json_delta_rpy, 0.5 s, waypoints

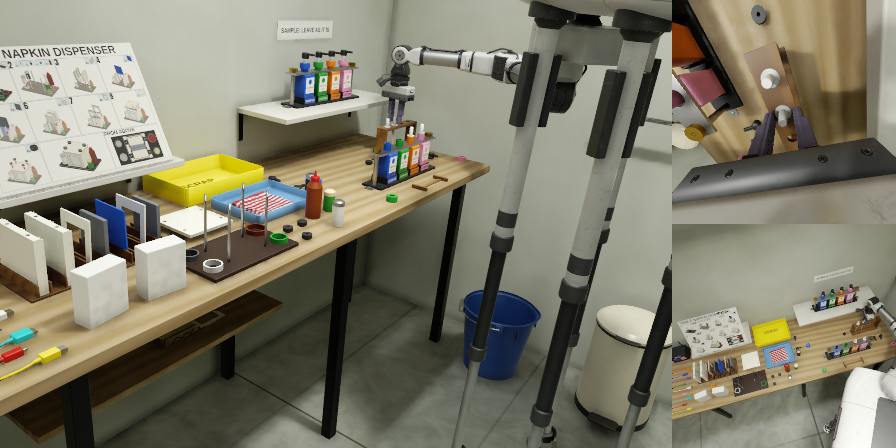R 856 142 143, 0 1 -100, 87 48 0, 26. Base. Camera -1062 1085 581, 86 -34 -38, -33 -94 8

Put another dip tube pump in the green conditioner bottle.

{"arm": {"position": {"x": 0.1, "y": 0.0, "z": -0.3}, "grip": 0.00}, "base": {"forward": 0.1, "left": -0.1, "turn_left": 0.0}}
